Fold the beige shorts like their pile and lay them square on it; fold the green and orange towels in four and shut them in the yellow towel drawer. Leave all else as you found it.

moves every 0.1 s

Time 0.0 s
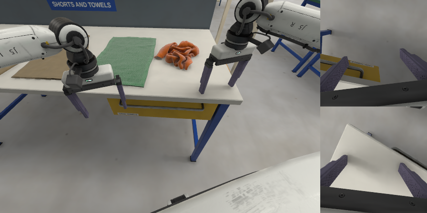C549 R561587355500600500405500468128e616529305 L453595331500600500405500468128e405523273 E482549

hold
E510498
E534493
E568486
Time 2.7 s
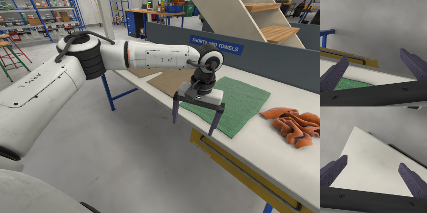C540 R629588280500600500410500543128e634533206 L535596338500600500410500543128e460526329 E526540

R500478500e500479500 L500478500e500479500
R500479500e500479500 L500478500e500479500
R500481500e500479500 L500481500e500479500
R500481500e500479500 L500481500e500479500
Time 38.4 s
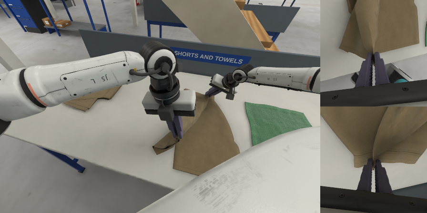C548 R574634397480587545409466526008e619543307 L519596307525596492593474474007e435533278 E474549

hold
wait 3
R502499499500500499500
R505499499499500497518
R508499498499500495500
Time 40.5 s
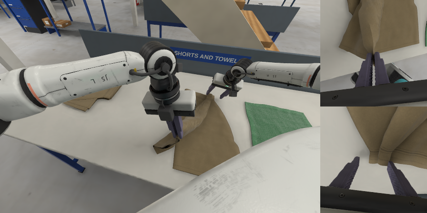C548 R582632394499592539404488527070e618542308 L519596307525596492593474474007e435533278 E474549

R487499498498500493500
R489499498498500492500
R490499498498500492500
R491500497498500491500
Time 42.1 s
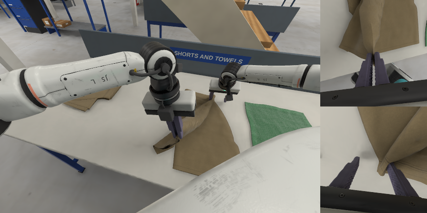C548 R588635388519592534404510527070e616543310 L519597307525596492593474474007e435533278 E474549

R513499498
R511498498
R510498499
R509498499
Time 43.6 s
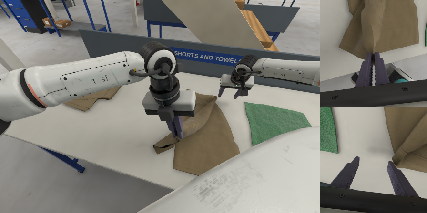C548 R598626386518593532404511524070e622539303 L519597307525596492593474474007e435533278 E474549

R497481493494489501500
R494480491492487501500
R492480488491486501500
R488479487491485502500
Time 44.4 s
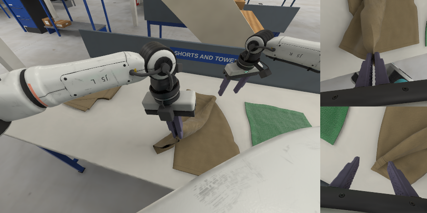C548 R587610375504599514402507480070e624536302 L519597307525596492593474474007e435533278 E474549

R470491480492487501500
R469494481493489501500
R469496483494490501500
R470497484495491501500
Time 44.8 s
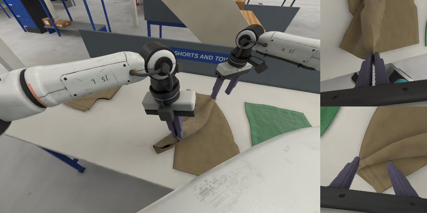C548 R574607366501600504407503462070e621536305 L519597307525596492593474474007e435533278 E474549

R472498485495492501500
R483500491
R494501497499499501500
hold
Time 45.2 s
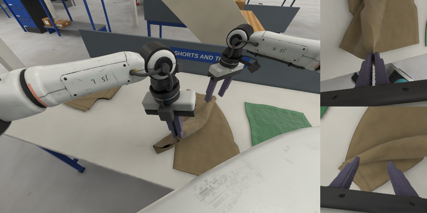C548 R566606362500600500410500456070e618537308 L519597307525596492593474474007e435533278 E474549

hold
hold
L499500500
B500500499
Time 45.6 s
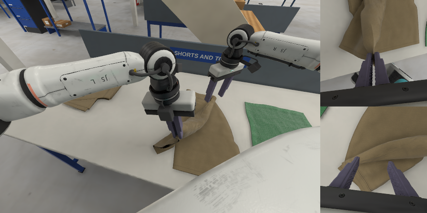C548 R566606362500600500410500456070e618537308 L519597307525596492593474474007e435533278 E474549

R502500499 B500500498
L499500500 B500500497
R502500499 L499500500500499500500 B500500496
R502500499500501500500 L498500500 B500500495
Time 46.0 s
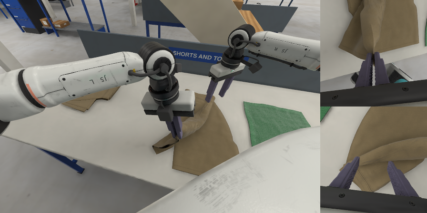C548 R567606362500600500410500456070e619537308 L519597307525596492593474475007e435533278 E474549

R503500499 L498500500 B500500494
L497500500501499500500 B500500493
R502500499 L497500500 B500500492
L496499501500498500500 B500500492
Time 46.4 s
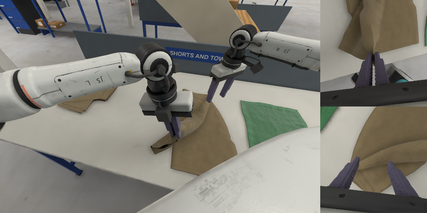C548 R568606361500600500410500457070e619537307 L518597307525597494594474476007e433533278 E474549

R502500499 L495499501 B500500491
L494500500500498500500 B500500490
R502500499500501500500 L494500500 B500500489
R502500499 L494500500500498500500 B500500489
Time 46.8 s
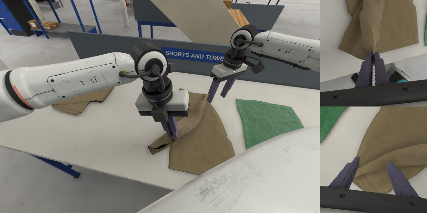C548 R569606361500600500410500457070e620537307 L515597308526597494594474479007e431533277 E474549

R502500499 L494500500500498500500 B500500488
R502500499 L493500500500498500500 B500500487
R502500499 L493500500500498500500 B500500486
R502500499500501500500 L492500500500497500500 B500500485
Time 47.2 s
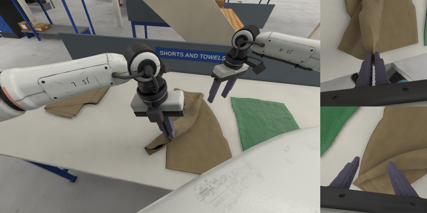C548 R569606361500600500409500458070e620536306 L512597307526597495595474482007e428533276 E474549

R502500499 L491500500500497500500 B500500484
R502500500 L491499500499497500500 B500500484
R501500500 L491499500499497500500 B500500483
R501500499 L490500500500497500500 B500500482
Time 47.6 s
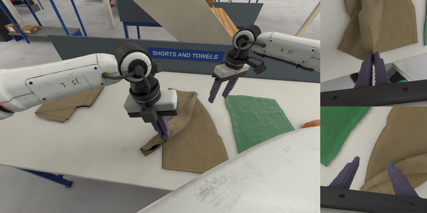C548 R570606360500600500409500458070e620536306 L508596307526596496596474487007e424533274 E474549

R502500499 L490500499500497500500 B500500482
L489500499500496500500 B500500482
R501500500 L489500499500496500500 B500500481
R501500499 L488500499500497500500 B500500480
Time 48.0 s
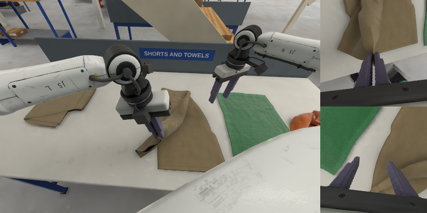C548 R571606360500600500409500458070e621536306 L503597307526596497596474492007e420533272 E474549

R502500499500501500500 L488500499500497500500 B500500479
L488500499500496500500 B500500479
R501499499 L488500498500496500500 B500500479
R501500499 L487500498500496501500 B500500478
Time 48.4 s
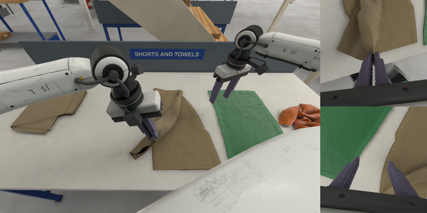C548 R571606360500600500409500459070e621536305 L498597306526596499596474497007e415532270 E474549

R501500500 L487500498500496501500 B500500477
R502500500 L487499497500496500500 B500500477
L486499497500495500500 B500500477
L486500497500495500500 B500500477
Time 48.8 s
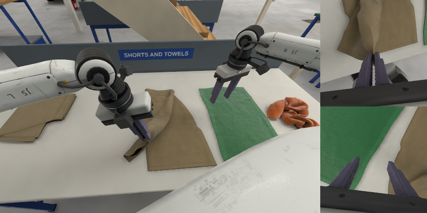C548 R572606360500600500409500459070e621536305 L492596305526597501597474504007e409532267 E474549

L486500497500496500500 B500500476
R501500499 L486500496500496500500 B500500476
L486500496500495500500 B500500476
L486500496499495500500 B500500476
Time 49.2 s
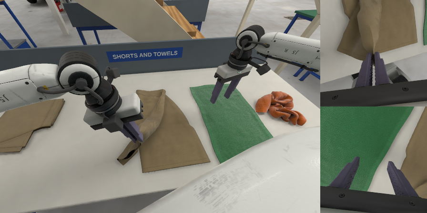C548 R572606360500600500409500459070e622536305 L486597304526597503596474511007e404532263 E474549

R501500500 L486500496499495500500 B500500475
R501500500500501500500 L486500495500495500500 B500500475
R501500500 L485500494500495500500 B500500475
L485500494500495500500 B500500475
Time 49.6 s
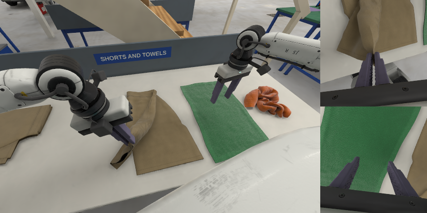C548 R572606360500600500408500460070e622536304 L479597301526597504595474518007e399532258 E474549

L485500495500495500500e488496488 B500500475
L486500494500496500500 B500500475
L486500494500495500500 B500500474
L486500493500495500500 B500500474
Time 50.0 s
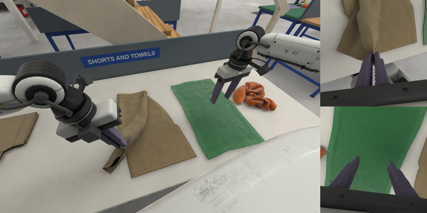C548 R572607360500600500408500460070e622536304 L473597299525596507593474525007e394531252 E474549

L486500493500495500500 B500500475
L486500493500495500500 B500500475
L486500492499495500500 B500500475
L487500492499495500500 B500500475
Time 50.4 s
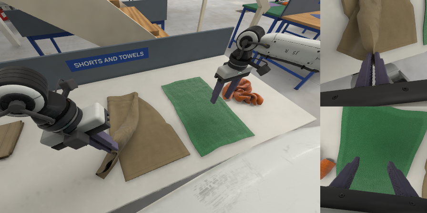C548 R572607360500600500408500460070e622536304 L467597295525596508591474533007e389531246 E474549

L487500492500495501500 B500500476
R499500500 L487499492500495501500 B500500476
L487499492500495500500 B500500476
L487500492500495500500 B500500476
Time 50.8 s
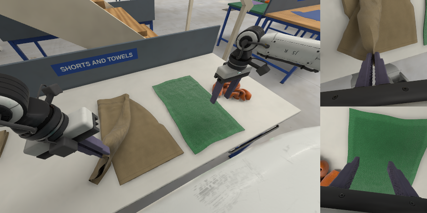C548 R572607360500600500408500460070e622536304 L461597292524597510588474539007e385531240 E474549

L488500491500496500500 B500500476
L488500491500496500500 B500500477
R499500501 L489500491500495500500 B500500477
L489500491499495500500 B500500478
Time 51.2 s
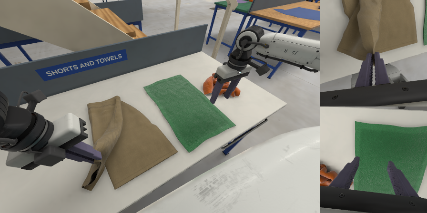C548 R572607360500600500408500460070e622536305 L456597288523597512585474545007e382531233 E474549

L489500491499496500500 B500500478
R499500500 L489500491500496500500 B500500478
R499500500500499500500 L490500491500495500500 B500500479
R499500500 L490500491500496500500 B500500480
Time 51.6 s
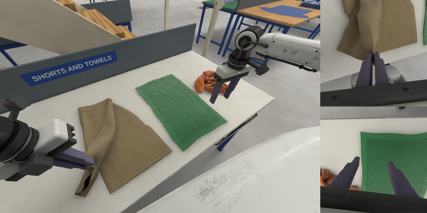C548 R571607360500600500409500459070e621536305 L452597284522597513582474551007e379532227 E474549

R499500501 L490500491500496500500 B500500480
L491500491500496500500 B500500480
R499500500 L491500492500496500500 B500500481
R498500500 L492500491500496500500 B500500482
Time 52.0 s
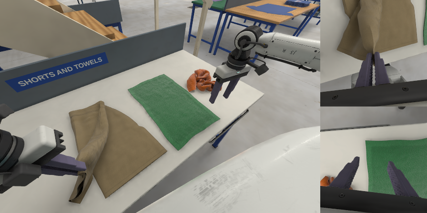C548 R571607360500600500409500459070e621536305 L448597280522596515579474556007e377532220 E474549

R498500501 L492500491500496500500 B500500483
R499500501 L492500492500496500500 B500500483
R499500501500499499500 L493500492500497500500 B500500484
L493500492500497501500 B500500484
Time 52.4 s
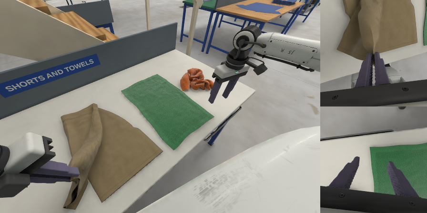C548 R570607360500600500409500458070e621536306 L445597276521596516575473560007e376532214 E474549

R498500500 L493500492499497501500 B500500485
R498500500 L494500493499497500500 B500500486
R498500501 L494500493500497500500 B500500487
R498500501 L494500492500497500500 B500500487
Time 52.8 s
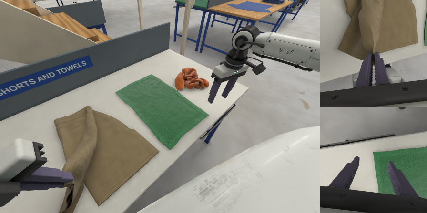C548 R570607361500600500409501458070e620537306 L442597273520597517573474564007e375532209 E474549

L495500493500497500500 B500500488
R499500501500499500500 L496500494500498500500 B500500489
R498500501 L496500494500498500500 B500500490
R498500501 L496500494500498500500 B500500491
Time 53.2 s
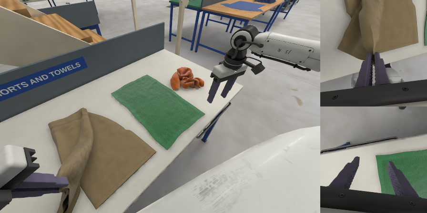C548 R569607361500600500410501457070e620537306 L440597270519597518570474566007e375533204 E474549

R498500501 L496500495500498500500 B500500492
R498500501 L496499495500498500500 B500500492
L497499495500498500500 B500500493
R498500501 L497500496500498500500 B500500494
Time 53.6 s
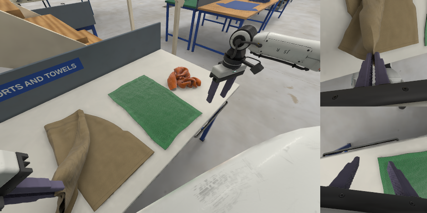C548 R568607361500600500410501457070e620537307 L439597268519597518568474568007e375533201 E474549

R497500501500499500500 L498500497 B500500495
L498500497500499500500 B500500496
R498499501 L498500497500499500500 B500500497
R498499501 L498500498500499500500 B500500498
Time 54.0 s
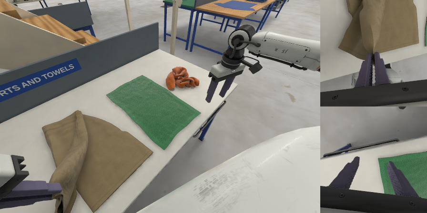C548 R567606362500600500410501456070e619537308 L437597267518597519567474570007e375533198 E474549

R498500501 L499500498 B500500498
R498501501500499500500
L499500499500499500500
R498500500 L499500499
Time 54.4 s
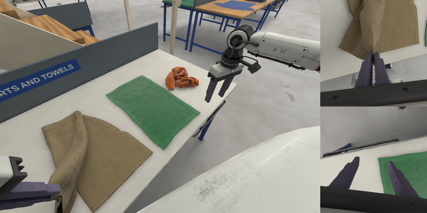C548 R566607362500600500410501456070e619537308 L437597266518597519566474570007e375533197 E474549

hold
hold
hold
E507500
E530500
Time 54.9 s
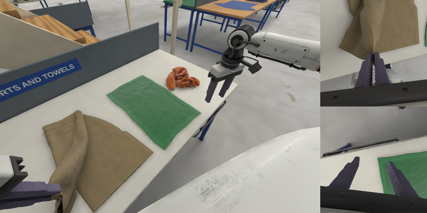C548 R568607361500600500410501457070e620537306 L438597267518597519567474569007e375533199 E475549

E562500
E591500
E606500
E602500
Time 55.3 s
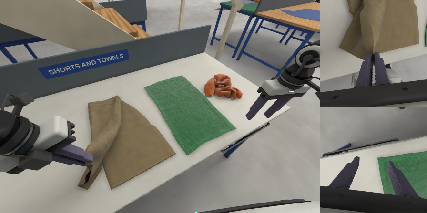C548 R610607329501600500400501493070e638537259 L454597290524597511588474540007e371533249 E497549

E578500
hold
hold
hold
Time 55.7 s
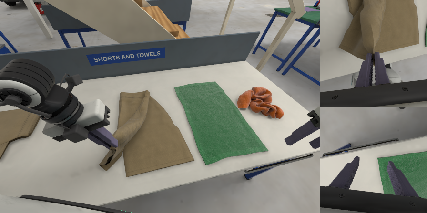C548 R627607305501600500401501514070e640537231 L467597299526597505594474521007e377533276 E508549

hold
hold
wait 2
L506500501500500501500
L513500502499500503500
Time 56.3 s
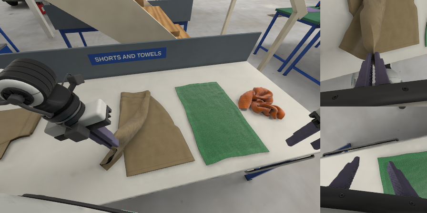C548 R628607305501600500401501514070e641537231 L468597299525597505594474521007e378533279 E509549

L517501503499500504500
L517501503500500504500
L517501502500500504500
L518501502499500504500
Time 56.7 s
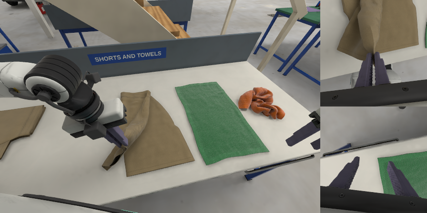C548 R628607305501600500401501514070e640537231 L476597300519598504596481521007e388532291 E509549

L520502502499500505500
L522502502499500505500
L523503503499500505500
L524505503499500505500
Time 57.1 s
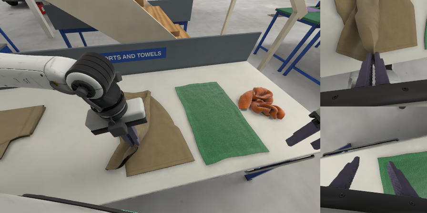C548 R628607305501600500401501514070e640537231 L485599301511599502597489521007e402531303 E509549

L526507502499500506500e543497522
L527509502499500506500e544496519
L527510502499500506500e543500516
L528511502499500506500e544502513
